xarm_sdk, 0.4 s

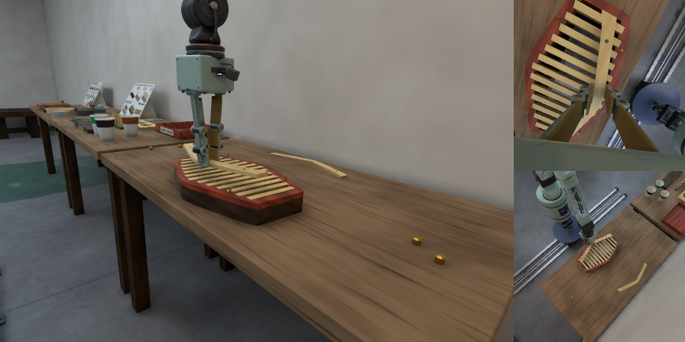R 675 -106 121, 2 0 -100, -97 -25 -2, 27. Camera 273 -741 307, 64 71 -29, 75 -66 4
arm.set_servo_cartesian([674.9, -105.6, 120.6, -178.9, -0.3, -75.6])
arm.set_gripper_position(129)

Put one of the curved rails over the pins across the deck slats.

arm.set_servo_cartesian([633.9, -108.5, 109.3, -180.1, 0.1, -76.3])
arm.set_gripper_position(0)
